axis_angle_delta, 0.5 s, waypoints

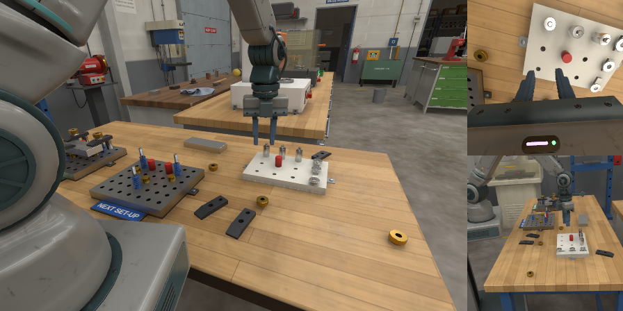R 511 -238 106, 0 0 -100, 7 -100 0, 33. Base. Camera -71 -238 342, 89 13 -44, 13 -99 -3

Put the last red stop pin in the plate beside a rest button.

position: 1.1 -4.4 -2.8; rotation: 0.02 -0.03 -1.00 8.8; gripper: 3.3
base: 0.0 0.0 0.0
